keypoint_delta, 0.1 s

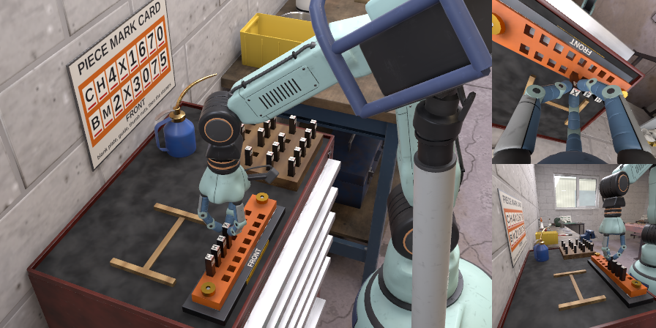R -57 828 816, -1 100 -4, -38 -4 -93, 11, tips 0 -12 145, 13 7 146, -13 7 146. Base. Camera 933, -1 64 77, 100 2 0

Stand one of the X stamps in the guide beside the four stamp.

R500509500496500489504500511t500501499i489498495m510499495
